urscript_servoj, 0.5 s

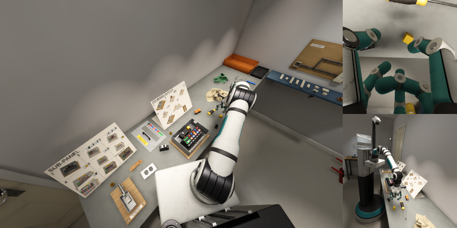R joints 42 65 56 0 60 69, 584 -467 136, -1 1 -100, -35 -94 -1, 53, tips 0 -59 147, 33 -11 147, -12 -17 93, -14 20 147, -23 -7 147. Torso joints 830. Base. Camera 18 166 921, 62 -15 -77, -23 -97 0
servoj([0.7302, 1.1260, 0.9841, 0.0050, 1.0423, 1.1999])
rq_move(169)
set_thumb([0.000, -0.059, 0.147])
set_index([0.033, -0.011, 0.147])
set_middle([-0.012, -0.017, 0.093])
set_ring([-0.014, 0.020, 0.147])
set_little([-0.023, -0.007, 0.147])
set_torso([0.830])
set_base([0.000, 0.000, 0.0000])

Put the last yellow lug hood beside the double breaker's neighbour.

servoj([0.7421, 1.3054, 0.8208, -0.0031, 1.0147, 1.0807])
set_middle([-0.012, -0.017, 0.094])
set_little([-0.024, -0.007, 0.147])
set_base([0.000, 0.000, 0.0006])
